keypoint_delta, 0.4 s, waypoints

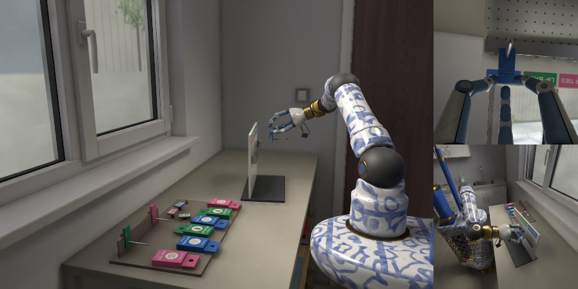R 237 252 1520, -90 40 17, -34 -40 -85, 20, tips 0 -22 147, 19 12 147, -9 5 147. Base. Camera 1351, 0 21 98, 100 2 0

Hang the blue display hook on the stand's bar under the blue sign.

R494502502496493491505505517t500510496i491487494 B501500500
